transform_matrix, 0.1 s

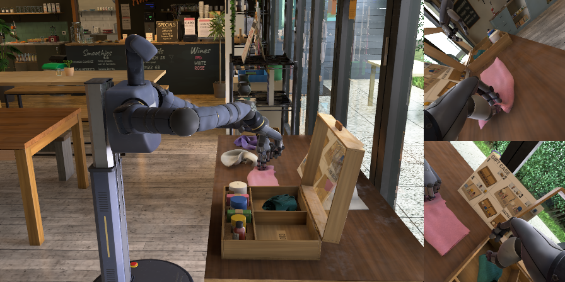R 602 -168 194, 1 0 -100, 94 34 1, 26, tips 15 26 124, 24 67 126, 6 68 125, -10 40 66, -21 39 60. L 587 129 34, 1 -17 -99, -5 98 -17, 0, tips 13 -37 125, 25 -51 125, 4 -52 126, -10 -43 56, -22 -41 51. Base. Camera 470 -1740 743, -6 95 -30, 100 6 -2
right matrix: -0.343 0.939 0.007 0.602 0.939 0.343 0.000 -0.168 -0.002 0.006 -1.000 0.194; gripper: 0.026; thumb: 0.015 0.026 0.124; index: 0.024 0.067 0.126; middle: 0.006 0.068 0.125; ring: -0.010 0.040 0.066; little: -0.021 0.039 0.060
left matrix: -0.999 -0.052 0.014 0.587 -0.054 0.984 -0.172 0.129 -0.004 -0.172 -0.985 0.034; gripper: 0.000; thumb: 0.013 -0.037 0.125; index: 0.025 -0.051 0.125; middle: 0.004 -0.052 0.126; ring: -0.010 -0.043 0.056; little: -0.022 -0.041 0.051
base: 0.000 0.000 0.000

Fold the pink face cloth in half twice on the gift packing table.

right matrix: -0.343 0.939 0.007 0.602 0.939 0.343 0.000 -0.168 -0.002 0.006 -1.000 0.195; index: 0.023 0.068 0.125; ring: -0.010 0.040 0.065; little: -0.022 0.039 0.060
left matrix: -0.999 -0.052 0.013 0.586 -0.054 0.984 -0.171 0.130 -0.004 -0.172 -0.985 0.034; thumb: 0.016 -0.044 0.122; index: 0.024 -0.054 0.125; middle: 0.006 -0.054 0.124; ring: -0.010 -0.042 0.058; little: -0.021 -0.041 0.052
base: 0.000 0.000 0.001
